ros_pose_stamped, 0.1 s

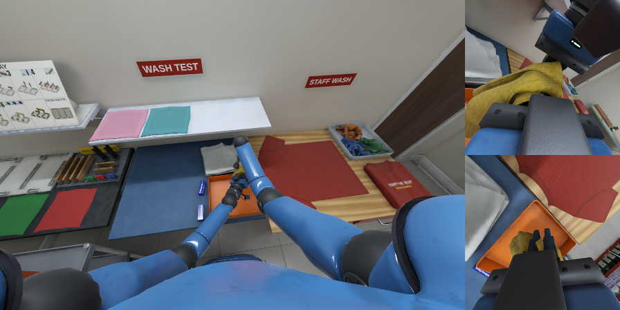R 607 -167 992, -2 -29 -96, -52 -82 26, 10. L 580 -140 1009, 85 -52 -6, -40 -71 57, 14. Base. Head -6 52. Camera 105 -8 1761, 61 -7 -79, -11 -99 0
right_pose: {position: {x: 0.6074, y: -0.1671, z: 0.9920}, orientation: {x: 0.953, y: -0.266, z: 0.031, w: 0.145}}
right_gripper: {position: 0.0098}
left_pose: {position: {x: 0.5801, y: -0.1401, z: 1.0090}, orientation: {x: 0.727, y: 0.022, z: 0.573, w: 0.378}}
left_gripper: {position: 0.0143}
base: {forward: 0.0000, left: 0.0000, turn_left: 0.000}
head: {pan: -0.106, tilt: 0.906}

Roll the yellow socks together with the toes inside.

right_pose: {position: {x: 0.6067, y: -0.1661, z: 0.9917}, orientation: {x: 0.953, y: -0.265, z: 0.031, w: 0.145}}
right_gripper: {position: 0.0051}
left_pose: {position: {x: 0.5818, y: -0.1418, z: 1.0107}, orientation: {x: 0.726, y: 0.021, z: 0.574, w: 0.378}}
left_gripper: {position: 0.0153}
base: {forward: 0.0001, left: 0.0000, turn_left: 0.000}
head: {pan: -0.105, tilt: 0.908}
